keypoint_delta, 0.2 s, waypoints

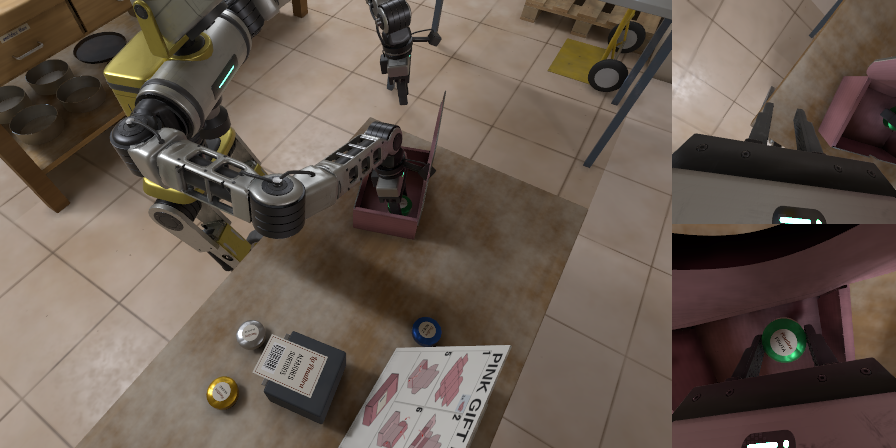R 131 807 607, 25 97 -6, -25 0 -97, 55. L 156 716 888, 20 98 -6, -14 -3 -99, 30. Base. Camera 846, -2 82 57, 100 2 0

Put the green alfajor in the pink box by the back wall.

R503517499500500496504500504 L500500500 B500500500
